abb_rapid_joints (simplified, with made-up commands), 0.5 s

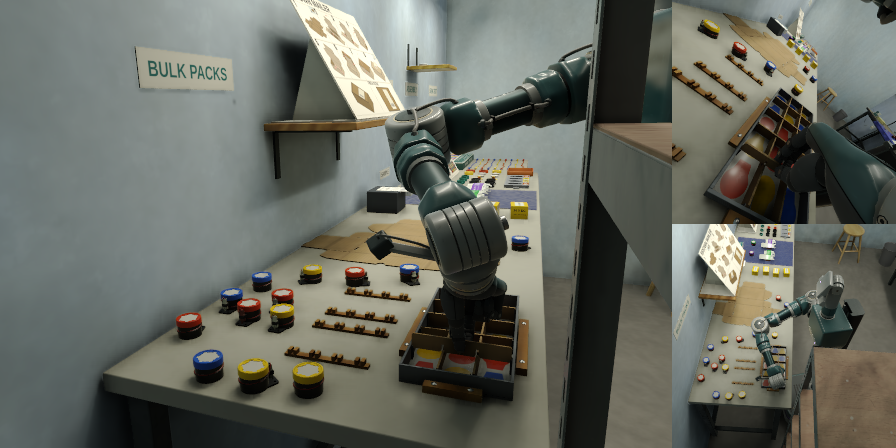R joints 75 -8 -106 88 -86 115 27, 333 91 42, -2 -9 -100, -26 -96 9, 0, tips 15 42 124, 24 53 126, 6 54 125, -10 43 56, -22 42 51. Torso joints 696. Base. Camera 427 739 367, 11 -97 -23, -99 -11 -3
MoveAbsJ [75.4,-8.4,-105.5,87.8,-86.3,115.0,27.2], v10, fine, tool0;
g_MoveTo 0.0;
Set_thumb [14.6,42.3,124.1];
Set_index [23.6,53.2,125.6];
Set_middle [5.7,53.7,124.8];
Set_ring [-9.8,43.1,55.7];
Set_little [-22.0,41.7,50.9];
Set_torso [695.5];
Set_base [0.0,0.0,0.0];

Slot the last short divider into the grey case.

MoveAbsJ [73.2,-8.4,-105.6,86.6,-88.7,115.1,26.5], v30, fine, tool0;
Set_thumb [21.2,82.5,99.5];
Set_index [18.3,30.7,114.0];
Set_middle [4.7,33.8,112.9];
Set_ring [-9.9,43.3,55.6];
Set_little [-21.6,41.7,50.9];
Set_base [0.1,0.0,0.0];
